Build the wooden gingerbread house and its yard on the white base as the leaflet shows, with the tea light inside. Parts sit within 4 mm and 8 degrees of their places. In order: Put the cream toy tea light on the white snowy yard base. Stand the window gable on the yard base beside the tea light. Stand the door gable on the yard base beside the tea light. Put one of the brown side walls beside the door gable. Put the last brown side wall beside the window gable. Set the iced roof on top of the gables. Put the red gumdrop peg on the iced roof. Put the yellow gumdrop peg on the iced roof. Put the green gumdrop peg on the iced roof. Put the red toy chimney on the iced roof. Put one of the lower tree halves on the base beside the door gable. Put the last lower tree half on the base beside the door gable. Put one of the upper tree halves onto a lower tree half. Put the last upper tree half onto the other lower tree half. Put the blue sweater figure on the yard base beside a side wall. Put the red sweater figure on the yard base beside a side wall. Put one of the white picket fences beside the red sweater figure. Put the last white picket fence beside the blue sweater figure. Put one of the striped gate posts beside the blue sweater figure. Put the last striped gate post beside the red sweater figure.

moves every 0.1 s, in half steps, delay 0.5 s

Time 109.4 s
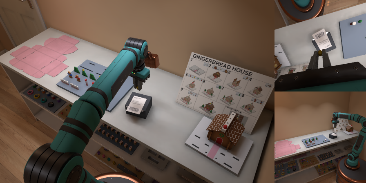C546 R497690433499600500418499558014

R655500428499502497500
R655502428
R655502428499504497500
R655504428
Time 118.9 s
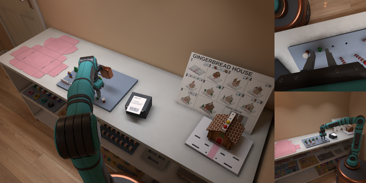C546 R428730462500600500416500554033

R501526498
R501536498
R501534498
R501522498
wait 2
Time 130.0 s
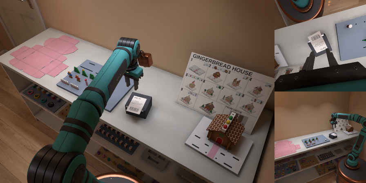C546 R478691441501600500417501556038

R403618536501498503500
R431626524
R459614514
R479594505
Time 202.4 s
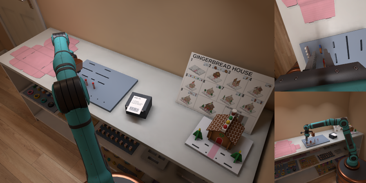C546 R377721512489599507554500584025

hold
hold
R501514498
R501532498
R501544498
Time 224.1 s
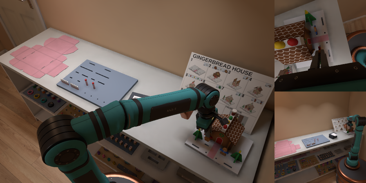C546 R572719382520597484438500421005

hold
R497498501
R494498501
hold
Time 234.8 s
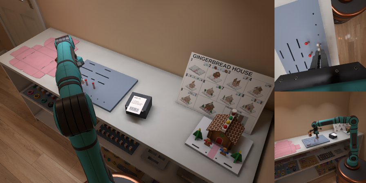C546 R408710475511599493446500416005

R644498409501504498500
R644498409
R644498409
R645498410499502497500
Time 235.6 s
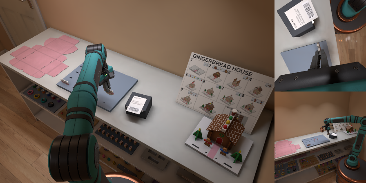C546 R456706445511599493443500418005

R644498409498502496500
R644498409498504496500
R644500409
R644502409
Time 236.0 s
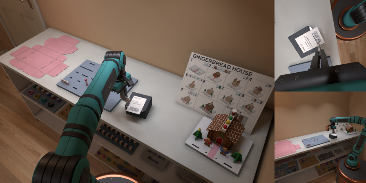C546 R479706431511599493442500419005

R644504409498502499500
R645508410
R644512409498504499500
R642518410
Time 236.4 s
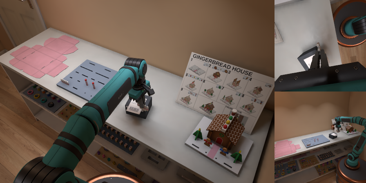C546 R502706416511599492441500420005

R641526412498504496500
R636540416
R626556421
R601572436499502497500
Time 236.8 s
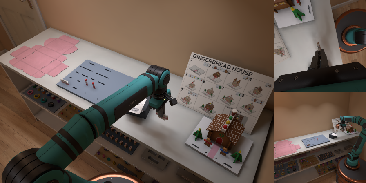C546 R522707404510599492440500420005

R573580453
R543574471
R520560485
R506536494
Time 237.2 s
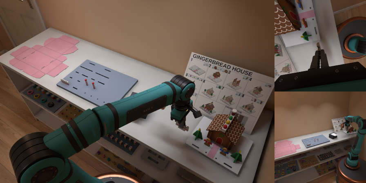C546 R547712388511599492438500421005

R499518497
hold
hold
hold
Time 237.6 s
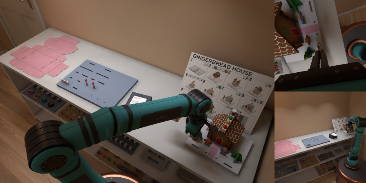C546 R558723381511599491438500422005

hold
hold
hold
R496498499
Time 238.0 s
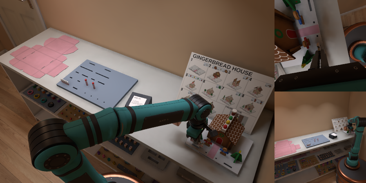C546 R559728381512599491438500422005

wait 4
R498500499
R498504499
R498508499
R498512499
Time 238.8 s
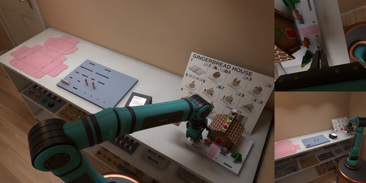C546 R559728381512599491438500422005

R498512499
R498512499
R498512499
R498512499
R498514499
R498512499
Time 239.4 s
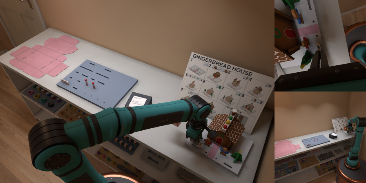C546 R559729381512599491438500422005

R498512499
R498510499
hold
R498498499
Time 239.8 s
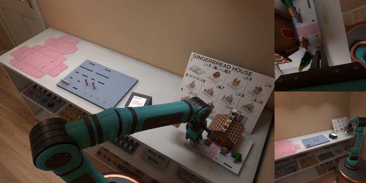C546 R559732381512599491438500422005

hold
hold
hold
hold
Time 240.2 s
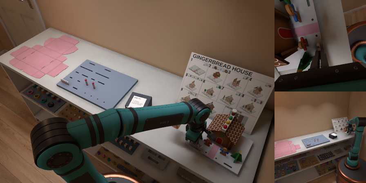C546 R559734381511599491438500422005

hold
R498498499500500500515
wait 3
R499496497
R499480497
R498458499
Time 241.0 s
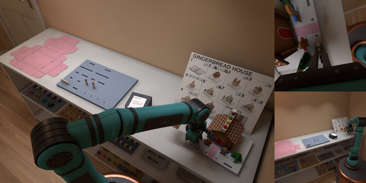C546 R559734381511599491438500422020

R489436505
R475424512
R447424529502500501500
R417428548502498501500
R388442567502498504500
R369454580504498505500
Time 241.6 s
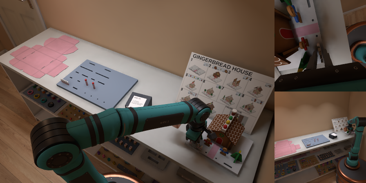C546 R559730381511599491438500422020

R357468587506498506500
R353478589506498506503
R350486590504498508500
R350490590504498508500
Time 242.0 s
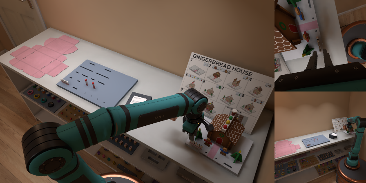C546 R553720385511599492438500422020

R349494591504496508500
R349498591507496507500
R348500590506496509500
R348500590506498509500
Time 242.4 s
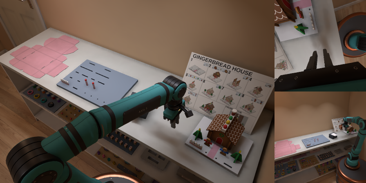C546 R531714398509599493439500421023

R349500591506498509500
R349500591506498509503
R349500591506498509500
R349500591504498508500
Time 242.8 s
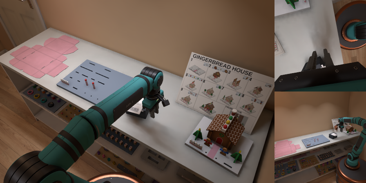C546 R508713413507600495440500420023

R349498591504498508500
R348498590504498508500
R348500590506496509500
R348500593506498509500
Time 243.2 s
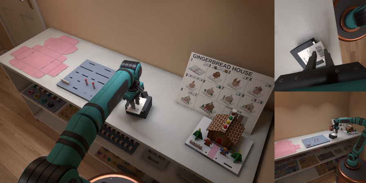C546 R484713428504600498441500419026

R349500591506498509500
R348500593504498508500
R349500591504498508500
R349500591504496508500
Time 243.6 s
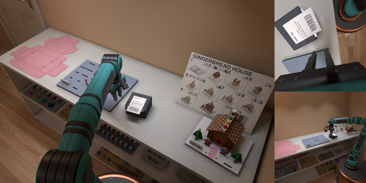C546 R458712444500600500442500418026

R349500591506498509500
R349502591506498509500
R349506591504498508500
R349510591504496508500
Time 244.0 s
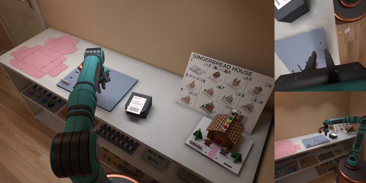C546 R437713458497600502443500418026

R351516593504496508500
R352522591504498508500
R364534584504498508500
R379544575
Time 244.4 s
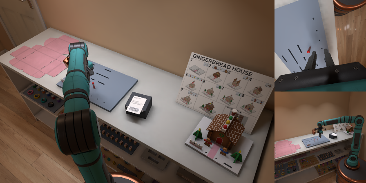C546 R413713472494600504444500417026

R410552555
R442554536
R472542517
hold
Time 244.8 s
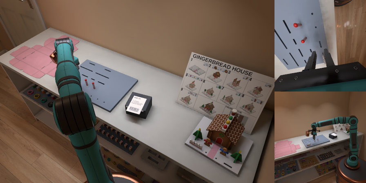C546 R386715489490599506446500416026

R497508501
hold
hold
hold
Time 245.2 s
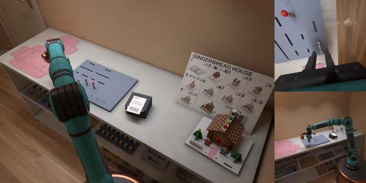C546 R372723497489599507446500416026

hold
hold
R504496498
hold
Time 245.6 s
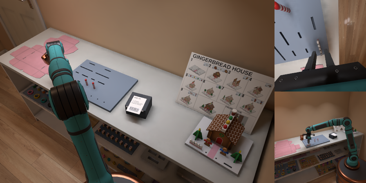C546 R371726498488599507446500416026

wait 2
R502514497
R502532497
R502544497
R501540498
R501526498
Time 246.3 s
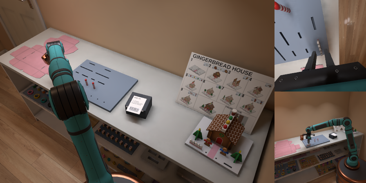C546 R371726498488599507446500416026

hold
R501502498
R501498498500500500474
hold
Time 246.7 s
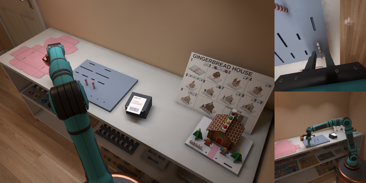C546 R371730498488599507446500416026

hold
hold
hold
hold
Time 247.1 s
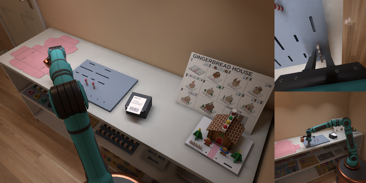C546 R371734498488599507446500416026

R501480498
R502460497
R509432494
R520414485
R545402470
R573400453
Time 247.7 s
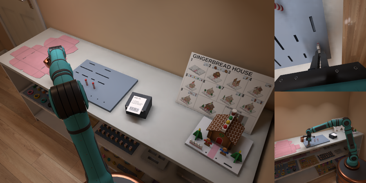C546 R371734498488599507446500416005

R602414434
R621430420500502500500
R635448410
R640462406
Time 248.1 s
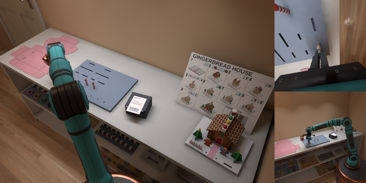C546 R373724497488599507446500416005

R644474404
R644484404501502498500
R646490405
R646494405
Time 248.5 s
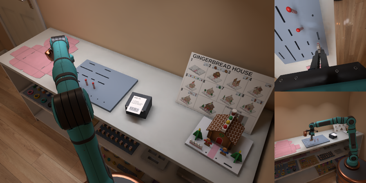C546 R386712489488599507446500416005

R646496405498502499500
R647498404498504499500
R647498404
R647498404
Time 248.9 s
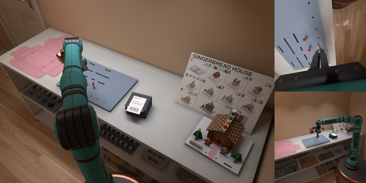C546 R408707474488599508445500416005

R646500405499502497500
R646500405
R644500404499502497500
R644498404499502497500
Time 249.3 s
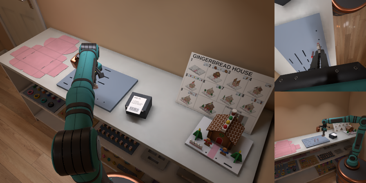C546 R434706457487599508444500417005

R644500404
R646500405499502497500
R645500407
R642500407497504498500
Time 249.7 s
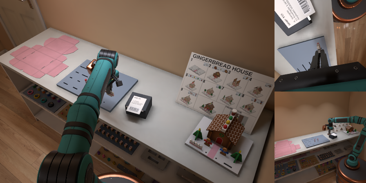C546 R455706444487599508443500418005

R641498409
R639498408
R640498406499502497500
R643500406
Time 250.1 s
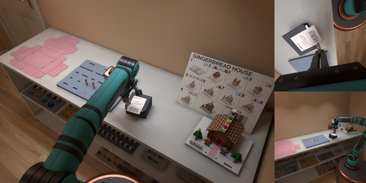C546 R478706429488599509443500418005

R646500405499502497500
R646500405
R646500405497502498500
R647498404
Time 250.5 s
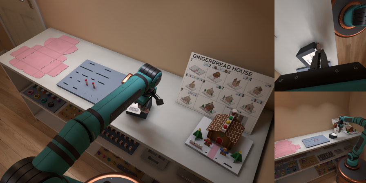C546 R500706415488599509441500419005

R647500404497504498500
R647502404
R647506404
R647512404498502499500
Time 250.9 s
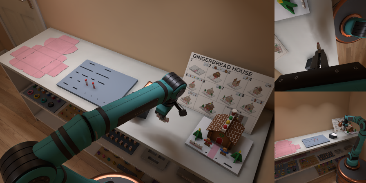C546 R525706398488599510441501420005

R647518404
R646526405498502499500
R641540409
R633554413498502499500
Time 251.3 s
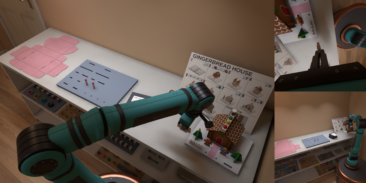C546 R548706383488599509439500421005

R608570428
R582580447
R550578466
R524566482
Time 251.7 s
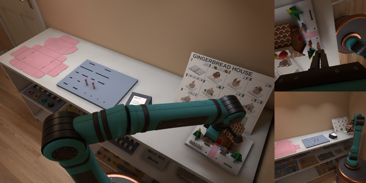C546 R569709370488599509439500421005

R508542491
hold
hold
R500500500
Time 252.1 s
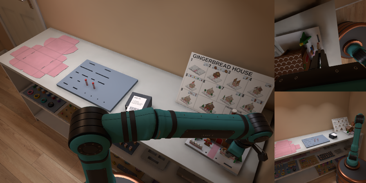C546 R587719358488599509438500422005

hold
hold
R498498499
hold
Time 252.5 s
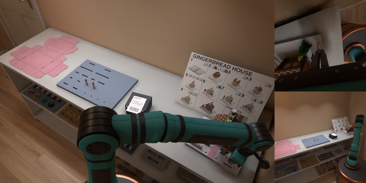C546 R590727356489599509438500421005

R494498498
hold
hold
hold
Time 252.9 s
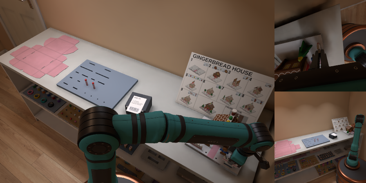C546 R591728356489599509438500421005

hold
R498500499
R498504499
R497508501
R497512501
R497512501
R498512499
R497512498
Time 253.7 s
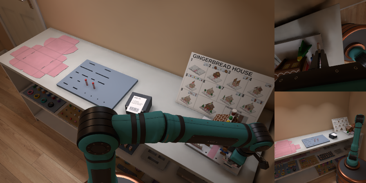C546 R590728356489599509438500421005

R497512498
R497512498
R498512499
R498512499
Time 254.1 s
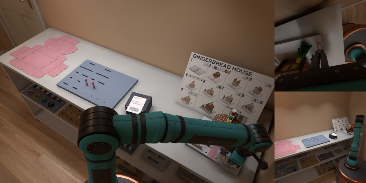C546 R590730356489599509438500421005

R498512499
hold
R498498499
hold
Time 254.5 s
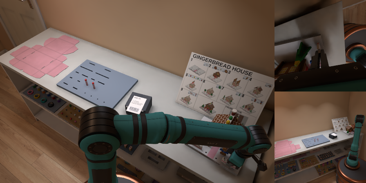C546 R590732356489599509438500422005

hold
hold
hold
hold
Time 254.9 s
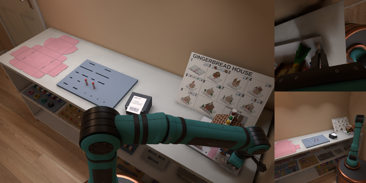C546 R590734356489599509438500422005

R497498498500500500515
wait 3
R498492499
R498472499
R497448501
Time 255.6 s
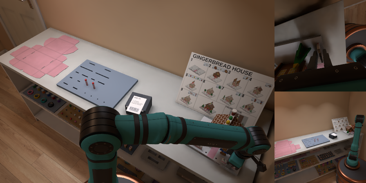C546 R590734356489599509438500421020

R488424507
R474412517
R449412536502502501500
R422424556502502501503
R395442577
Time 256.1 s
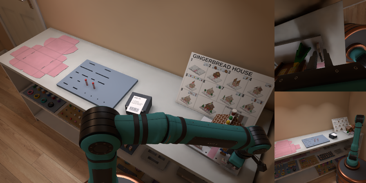C546 R590732356489599509438500421020

R378462589502502501500
R368478597503504502500
R364488599
R364496599503504502500
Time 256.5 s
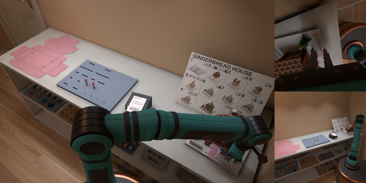C546 R586719359489599509438500422022

R363498600503504502504
R363498600504504505500
R363498600
R361498599504504505500
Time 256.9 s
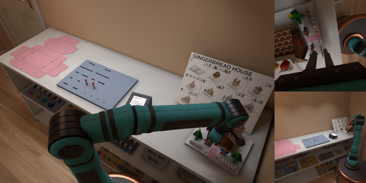C546 R564713376488599510436500423023

R363498600505504503503
R363498600
R363498600505504503500
R363498600
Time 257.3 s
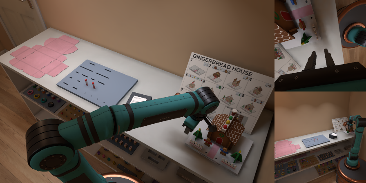C546 R543713392487599511434500424027

R363498600504504505500
R363498600
R363498603505504503500
R363500603505504503500
